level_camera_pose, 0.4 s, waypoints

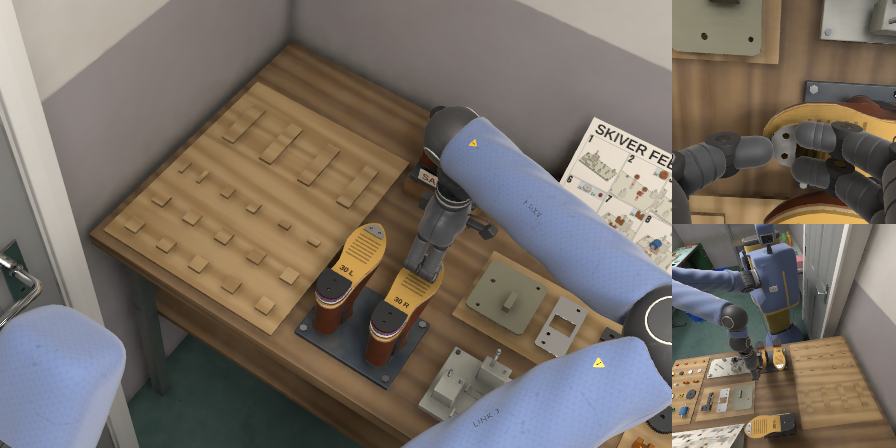R 270 1231 830, 0 100 0, -55 0 -84, 14, tips 0 -20 159, 15 17 160, -15 17 160. Base. Camera 1384, 6 81 59, 100 -8 0
R567808458500600500445500416014t500500500i500500500m500500500 B500500500

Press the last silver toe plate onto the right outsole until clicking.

R568809458500600500445500416000t500506497i500495498m500494498
